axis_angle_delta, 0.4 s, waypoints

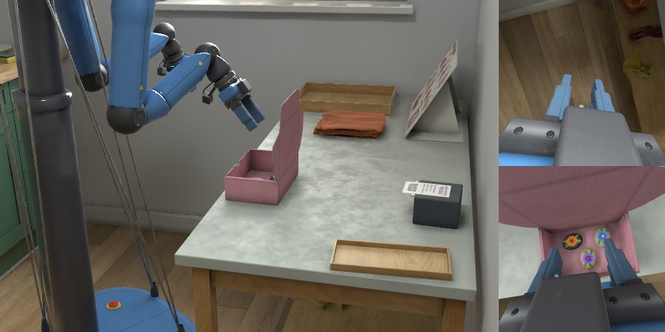R 366 -285 957, 32 -50 -80, -84 -54 0, 63. L 536 283 921, 43 6 -90, 15 -99 0, 31. Base. Camera -790 -1663 1530, 59 72 -37, 77 -64 -3

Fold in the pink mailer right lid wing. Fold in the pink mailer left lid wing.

right position: 0.0 0.0 0.0; rotation: 0.84 0.53 -0.06 0.4
left position: 0.0 0.0 0.0; rotation: 0.27 -0.59 -0.76 0.7
base: 0.1 1.0 -3.2
